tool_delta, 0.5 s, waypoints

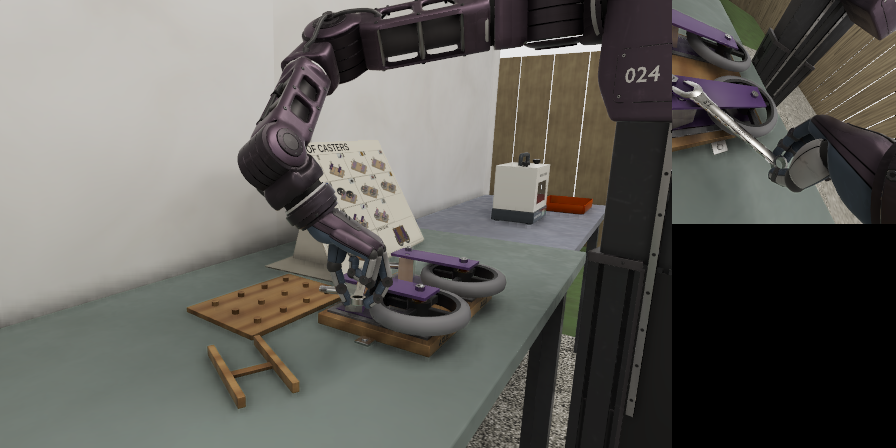R 30 210 551, 3 100 0, 100 -3 -4, 13, tips 13 26 104, 20 51 105, 5 52 105, -8 36 47, -18 36 43. Base. Camera 307, 0 21 98, 100 -1 0

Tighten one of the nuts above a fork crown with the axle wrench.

R505504499500500496487t501512496i499495498m500494498r500499500l500500500 B500500500
